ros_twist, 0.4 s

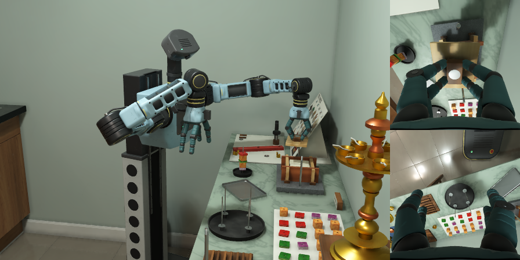R 320 -328 294, 0 0 -100, 0 100 0, 112, tips 19 -66 131, 19 66 131, -19 66 131, -19 -66 131. L 532 227 197, -1 0 -100, 99 17 -1, 23, tips 19 19 130, 19 -20 131, -19 -20 130, -19 19 130. Base. Camera 969 -1607 776, -43 85 -29, 89 45 0

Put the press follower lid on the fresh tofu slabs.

right_twist: {linear: {x: 0.000, y: -0.001, z: 0.000}, angular: {x: 0.00, y: 0.00, z: 0.00}}
right_gripper: {position: 0.112}
right_thumb: {thumb_x: 0.000, thumb_y: 0.000, thumb_z: 0.000}
right_index: {index_x: 0.000, index_y: 0.000, index_z: 0.000}
right_middle: {middle_x: 0.000, middle_y: 0.000, middle_z: 0.000}
right_ring: {ring_x: 0.000, ring_y: 0.000, ring_z: 0.000}
left_twist: {linear: {x: 0.036, y: -0.042, z: -0.136}, angular: {x: -0.01, y: 0.01, z: 0.16}}
left_gripper: {position: 0.008}
left_thumb: {thumb_x: 0.000, thumb_y: 0.003, thumb_z: 0.003}
left_index: {index_x: 0.000, index_y: 0.002, index_z: -0.003}
left_middle: {middle_x: 0.000, middle_y: 0.000, middle_z: 0.000}
left_ring: {ring_x: 0.000, ring_y: 0.000, ring_z: 0.000}
cmd_vel: {linear: {x: 0.000, y: 0.000}, angular: {z: 0.000}}
